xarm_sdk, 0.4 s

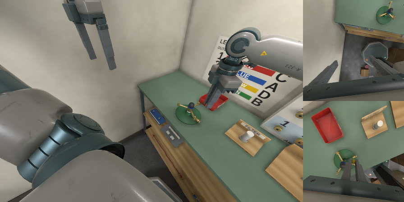R 542 61 142, -1 -1 -100, -79 -62 1, 14. L 289 449 327, 0 0 -100, 0 -100 0, 128. Base. Camera 116 55 488, 55 46 -70, 64 -77 0
right.set_servo_cartesian([541.7, 61.3, 142.3, 179.4, 0.1, -52.0])
right.set_gripper_position(93)
left.set_servo_cartesian([289.0, 449.4, 326.5, 180.0, 0.1, 0.0])
left.set_gripper_position(850)
base.move(0.0, 0.0, 0.0)

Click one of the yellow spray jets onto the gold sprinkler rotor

right.set_servo_cartesian([536.6, 176.2, 139.5, 179.9, 0.1, -51.9])
right.set_gripper_position(0)
left.set_servo_cartesian([288.9, 449.4, 326.5, 179.9, 0.1, 0.0])
